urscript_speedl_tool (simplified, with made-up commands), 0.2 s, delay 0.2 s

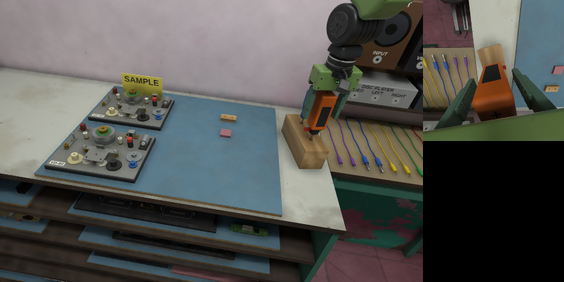R 333 400 647, 0 100 0, -100 0 -10, 75. Base. Camera 556, 5 62 78, 100 -8 0

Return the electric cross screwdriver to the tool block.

speedl(in_tool([-0.001, 0.000, -0.187, 0.00, 0.00, 0.00]), a=5)
rq_move(72)
set_base([0.000, 0.000, 0.00])
